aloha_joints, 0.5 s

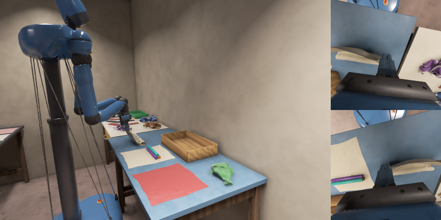R joints -42 -1 108 -2 -105 39, 349 16 144, 6 0 -100, -5 100 0, 2. L joints 1 -17 124 0 -103 2, 340 218 147, 6 0 -100, -5 100 -1, 2. Torso joints 787. Base. Camera 120 -1452 541, 36 92 -17, 93 -37 -4
[0.012, -0.290, 2.157, 0.004, -1.805, 0.036, 0.02, -0.734, -0.014, 1.888, -0.040, -1.832, 0.673, 0.02, 0.787, 0.000, 0.000, 0.000]

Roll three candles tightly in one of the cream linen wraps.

[0.017, -0.144, 2.076, 0.001, -1.855, 0.031, 0.03, -0.655, 0.100, 1.802, -0.051, -1.845, 0.590, 0.03, 0.787, 0.000, 0.000, 0.000]
